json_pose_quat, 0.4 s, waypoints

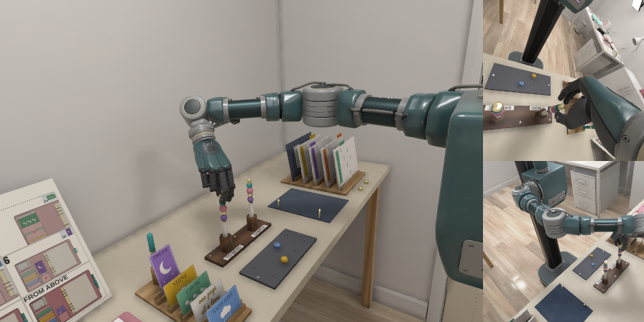R 572 -17 163, 1 1 -100, -89 45 -1, 24, tips 15 27 124, 24 66 125, 6 66 125, -10 40 66, -22 39 60. Base. Camera 91 488 480, 60 -74 -32, -79 -61 -8
{"arm": {"position": [0.572, -0.017, 0.163], "rotation": [0.008, -0.523, 0.852, 0.002], "gripper": 0.024, "thumb": [0.015, 0.027, 0.124], "index": [0.024, 0.066, 0.125], "middle": [0.006, 0.066, 0.125], "ring": [-0.010, 0.040, 0.066], "little": [-0.022, 0.039, 0.060]}, "base": [0.000, 0.000, 0.000]}

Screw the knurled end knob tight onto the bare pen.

{"arm": {"rotation": [0.004, -0.710, 0.705, -0.005], "thumb": [0.015, 0.028, 0.124], "index": [0.024, 0.067, 0.125], "little": [-0.021, 0.039, 0.059]}, "base": [0.000, 0.000, 0.001]}
